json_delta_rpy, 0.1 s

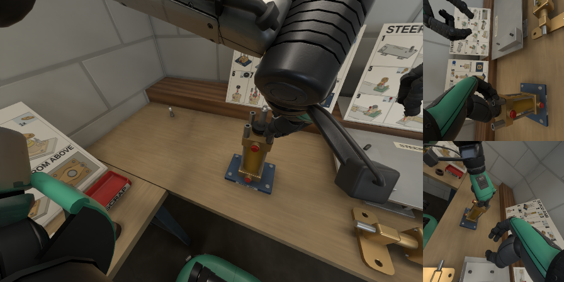R 442 -183 1121, 1 0 -100, 34 94 1, 26, tips 14 26 124, 24 67 125, 6 67 125, -10 40 66, -21 39 59. L 411 21 1045, 30 40 -86, -72 69 7, 6, tips 15 -37 124, 24 -59 125, 5 -56 124, -10 -40 60, -21 -40 54. Base. Head 24 36. Camera 154 36 1256, 63 33 -71, 40 -91 -7

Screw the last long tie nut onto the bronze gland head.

{"left": {"position": {"x": -0.2, "y": 0.4, "z": 0.5}, "rotation": {"roll": 0.2, "pitch": 0.0, "yaw": -10.5}, "grip": 0.00}}
